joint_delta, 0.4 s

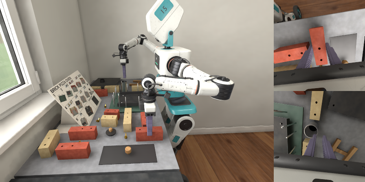R joints 130 47 -123 113 -66 79 56, 410 -220 139, 0 0 -100, -1 -100 0, 22. L joints 103 111 -99 125 88 -95 14, 257 485 54, 0 0 -100, 1 100 0, 44. Torso joints 356. Base. Camera 321 1106 521, -1 -93 -37, -100 3 -3

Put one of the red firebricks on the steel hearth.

R501502500501501501499500 L513498517501513474503490 T499
